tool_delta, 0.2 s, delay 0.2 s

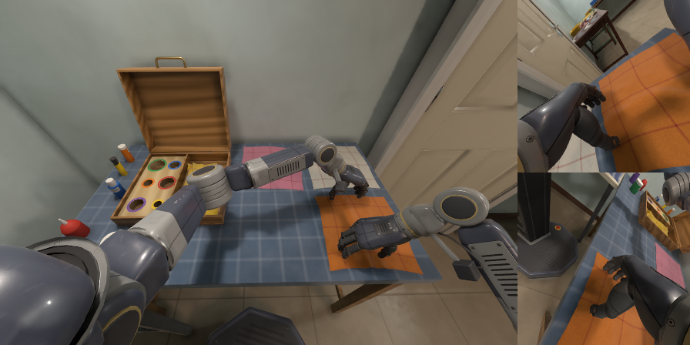R 283 504 184, 12 99 -1, -99 12 9, 78, tips 15 5 124, 22 98 124, 4 99 126, -13 89 121, -27 88 110. L 300 504 378, 12 99 1, -99 12 -7, 76, tips 16 3 123, 21 -88 125, 4 -88 125, -13 -89 122, -27 -88 110. Base. Head 14 46. Camera 534, 0 72 69, 100 0 0

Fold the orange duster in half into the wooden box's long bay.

R495472507487500500491t500500500i499491502m499491500r500500500l499503499 L502471507491500500493t499492501i500500500m500500500r500500500l499496499 B500500500
